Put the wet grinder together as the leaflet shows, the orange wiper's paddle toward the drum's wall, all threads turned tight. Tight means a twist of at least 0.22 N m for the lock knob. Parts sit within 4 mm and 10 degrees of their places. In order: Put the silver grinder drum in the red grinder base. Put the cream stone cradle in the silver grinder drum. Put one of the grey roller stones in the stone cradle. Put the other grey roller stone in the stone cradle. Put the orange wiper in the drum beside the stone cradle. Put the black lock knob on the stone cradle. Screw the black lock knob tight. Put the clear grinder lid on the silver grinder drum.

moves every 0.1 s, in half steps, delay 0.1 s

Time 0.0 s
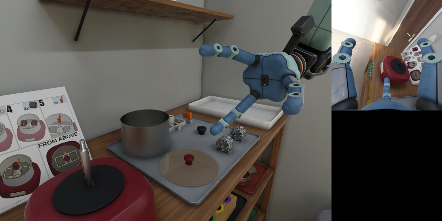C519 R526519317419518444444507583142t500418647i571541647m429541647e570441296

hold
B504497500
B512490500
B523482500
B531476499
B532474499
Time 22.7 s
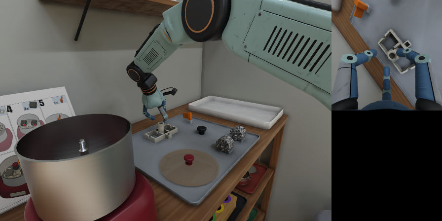C519 R494573438525587544458550425051t500466647i529517647m471517646e524485344

hold
R500526500
R500552500500498500500
R500558500
R500546500
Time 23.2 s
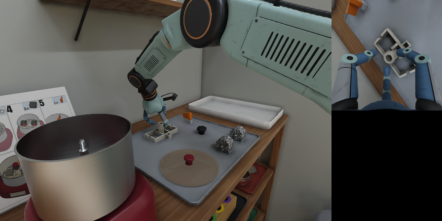C519 R495581438524587544458550424051t500466647i529517647m471517646e523489345

R502528500
hold
hold
Rt500505500i495498500m504498500
hold
Rt500505500i495498500
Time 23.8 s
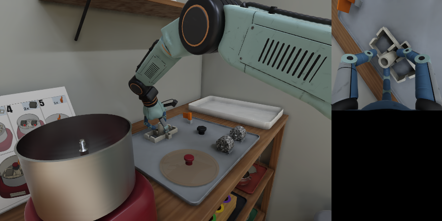C519 R495585438524587544458550424047t500469647i527516647m472516646e523491346

Rt500505500i496497500m504498500
Rt500505500i496497500m503498500
Rt500505500i496497500m503498500
Rt500505500i495497500m503498500
Rt500505500i495497500m503498500
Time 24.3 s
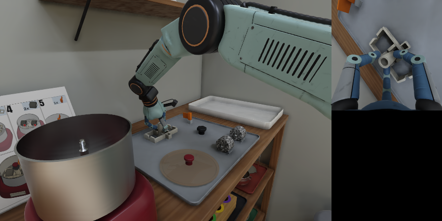C519 R495585438524587544458550424033t500477647i521512647m477513646e523491346

Rt500505500i495497500m503498500
Rt500500499i499500500m503498501
Rt500499499m504498500
Rt500504499i495497498m503499499
Rt500509498i491494496m506497497
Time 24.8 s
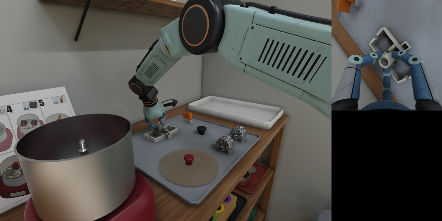C519 R495585438524587544458550424028t500478646i519511647m481511647e523491346

Ri490494496
Rm507496497
hold
hold
R500478500
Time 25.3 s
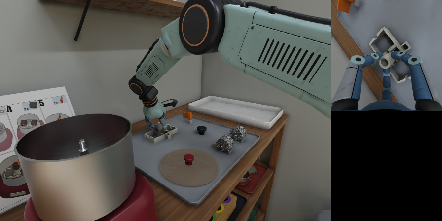C519 R495585438524587544458550424025t500481647i517510647m480511646e523491346

R500454498500502502500
R502440494498512508500
R505440488499524514500m508496496
R507440482497530518500t500506497i490493495m509495495
R505442476497532520500t500507497i489493494m510495495
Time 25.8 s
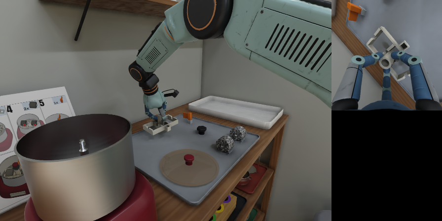C519 R496570436522589539443544431024t500482646i517510647m481511646e526481343

R503442472497532520500i488493494m510495495
R502444466495534518500t500507497
R500446462495534518500
R500448460495534518500
R498452458495534516500
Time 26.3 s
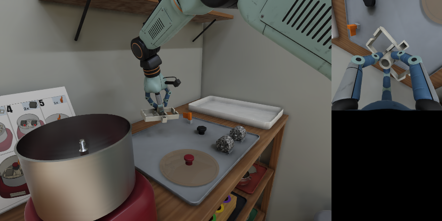C519 R496556426516594531417530452024t500482646i517509647m481511646e530469337

R498454456493536516500
R496454454493536516500
R496456452493534514500
R494458452493534512500
R492460452491536512500
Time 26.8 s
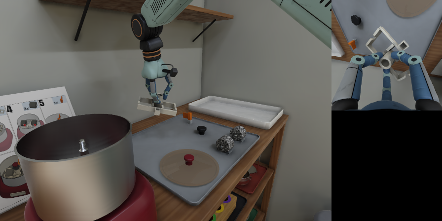C519 R494544413511597521403515481024t500482646i517509647m481511646e534460330

R492462450491536512500
R492464450491534512500
R492464450490536510500
R492466450490536510500
R490466450490536508500
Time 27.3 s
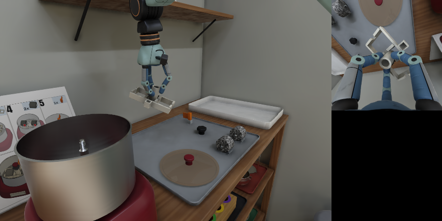C519 R492534400506599510401504515024t500482646i517509647m481511646e537453323

R488466451490536508500i487494494m510495496
R488470449488536509500
R488470449488536509500
R486470451488536507500
R486472449488536505500
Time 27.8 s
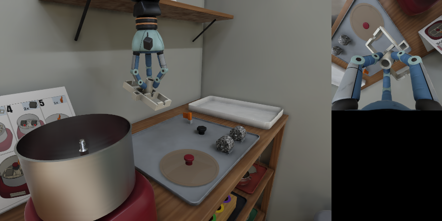C519 R488525385500600500412500547024t500482646i517510647m481511646e540448316

R484474451488534505500
R484474449488536505500
R484474449486536505500m511495495
R484476449486536503500
R480478451486536503500
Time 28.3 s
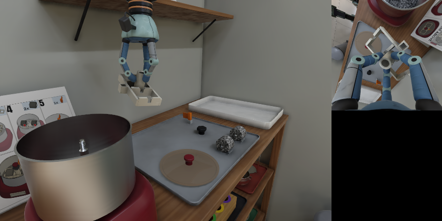C519 R483518371495599490433504574024t500482646i517510647m481511646e542444311

R480480451486536503500
R480480451486536501500
R480480451484536501500
R480484449484534499500
R480484451484534499500
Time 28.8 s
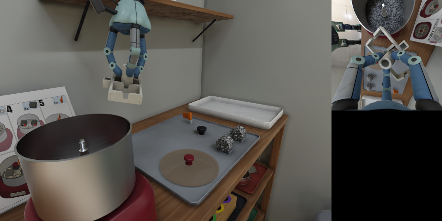C519 R477513358490597480461514591024t500482646i517510647m481511646e543442306

R478486451484534499500
R476488451484536497500
R476492451484534497500m512496495
R476494449482534497500
R476496451482534495500
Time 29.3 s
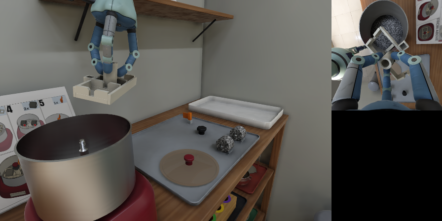C519 R470510344484594470493529595024t500482646i517510647m481512646e544441303

R476500451482534495500
R474508451482534493500
R476516455482532493500
R476526461482532493500
R481536469482532493500
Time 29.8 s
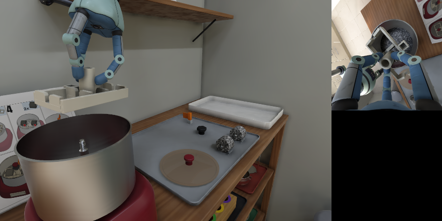C519 R463514331479590461525543587024t500482646i517510647m481512646e543440301

R483542481484530493500
R488538493486524493500
R496524498
R500508502498504500500
hold
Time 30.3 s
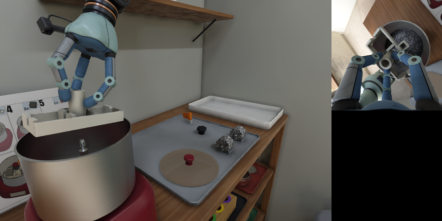C519 R460521328476587456541550576024t500482646i517510647m481512646e541442303

hold
R496512496508502496500
R494526494516504491500
R494532494520504491500
R496534496518504493500
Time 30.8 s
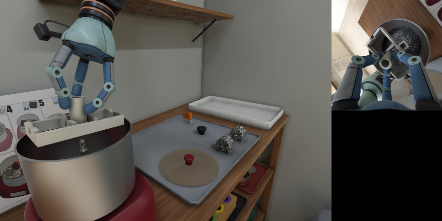C519 R460526328480591465545541579024t500482646i517510647m481512646e540441301

R498536498510502496500
R498536500t500506498i487495494m512495495
R498536500
R500536500
R500542500
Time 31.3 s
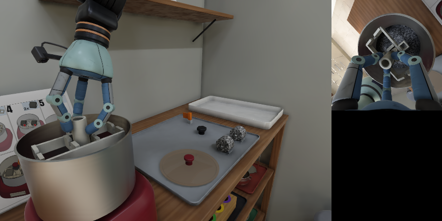C519 R459536327481593469547536581024t500482646i517510647m481512646e538443302

R500548500
R500548500
R500544500
R500534500
R500522500
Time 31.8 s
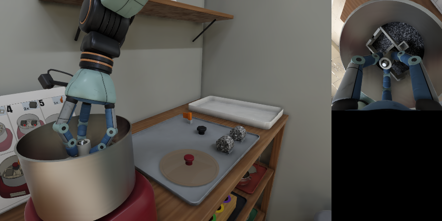C519 R459548327481593469547536581024t500482646i517510647m481512646e534446304

R500510500
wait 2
Rt500503499i493497498m506497498
Rt500499500i499500500m501500500
Rt500498500i502501500m498501500
Rt500496500i503502500m497502500
Rt500488500i509506499m491506500
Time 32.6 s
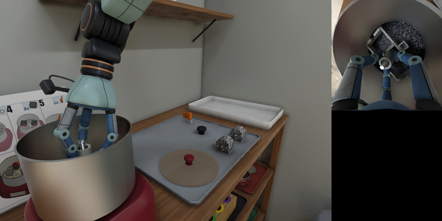C519 R459549327481593469547536581028t500480647i519511647m479512646e533446304

Rt500488500i510506499m490506500
Ri508504500m495503500
Ri504501500m499500500
Ri501500500
hold
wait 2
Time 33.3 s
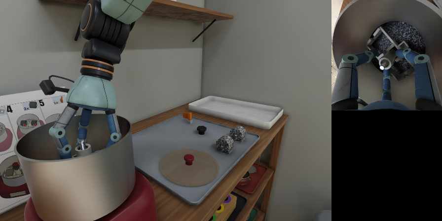C519 R459549327481593469547536581048t500468647i528516647m472516646e533446304

R502472500
R502442500502498500500t500494500i505503500m495503500
R506430502508488500500t500486500i512507500m488507500
R510436508512476499500
R521448517516468499500
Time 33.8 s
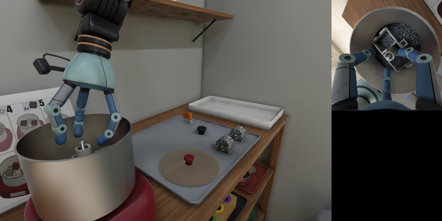C519 R461536328484595472539532586069t500457647i537521647m463521646e538442301

R531458525518466499500
R541468530516466497500
R546478536516464497500
R546486538516464495500
R546490538516464495500
